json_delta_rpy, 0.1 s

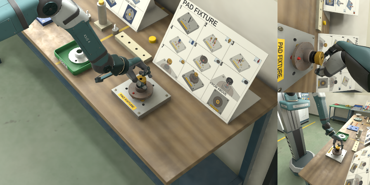R 716 -16 97, 42 -49 -77, 76 65 0, 28, tips 15 17 125, 15 77 125, 6 43 74. Camera 112 -961 1320, 34 56 -75, 85 -52 -1

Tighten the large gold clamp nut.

{"arm": {"position": {"x": 3.2, "y": 5.0, "z": 0.5}, "rotation": {"roll": 0.1, "pitch": 0.0, "yaw": 0.6}}}
